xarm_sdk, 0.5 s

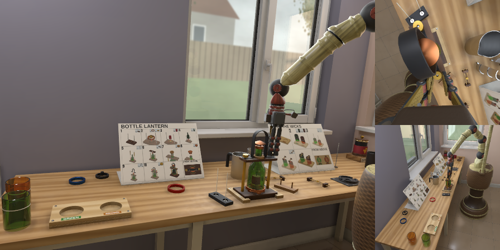R 418 342 204, 1 1 -100, 96 -28 0, 23. Base. Camera -541 1095 486, 93 -33 -16, -33 -94 6
arm.set_servo_cartesian([417.9, 342.4, 204.4, 179.8, -0.5, 73.7])
arm.set_gripper_position(146)
base.move(0.0, 0.0, 0.0)

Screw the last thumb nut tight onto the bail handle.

arm.set_servo_cartesian([417.7, 341.8, 204.0, 179.6, 0.0, 125.7])
arm.set_gripper_position(242)
base.move(0.0, 0.1, 0.0)
